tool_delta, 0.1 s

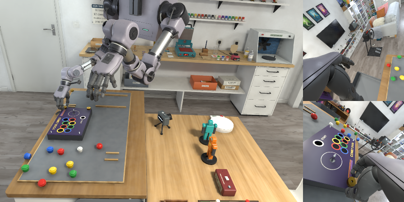R -519 770 1247, 0 100 0, -26 0 -97, 37, tips 15 21 124, 23 74 125, 5 72 125, -11 40 64, -27 39 57. L -150 361 712, 0 100 0, 58 0 81, 96, tips 15 12 123, 26 -105 124, 5 -106 125, -16 -106 122, -40 -102 103. Base. Camera 1723, 3 48 87, 100 -7 0

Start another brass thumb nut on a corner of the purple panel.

R500500482500500500498t500501500i500498500m500500500r500500502l500499503 L500500500
